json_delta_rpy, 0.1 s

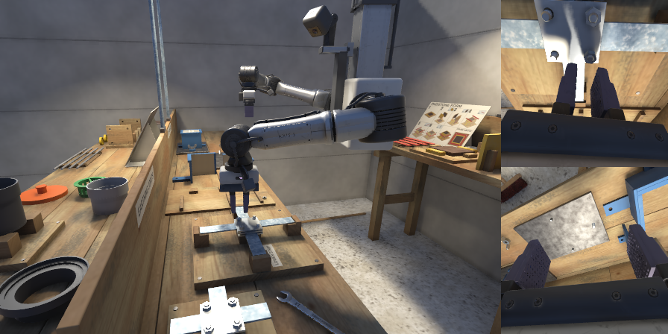R 483 -84 263, 0 0 -100, 0 100 0, 94. L 499 554 90, 0 0 -100, 100 8 0, 20. Base. Camera 462 1196 394, 1 -96 -29, -100 -1 0

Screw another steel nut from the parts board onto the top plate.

{"left": {"position": {"x": -1.9, "y": -24.3, "z": 0.8}, "rotation": {"roll": 0.0, "pitch": 0.0, "yaw": 5.0}, "grip": 0.26}}
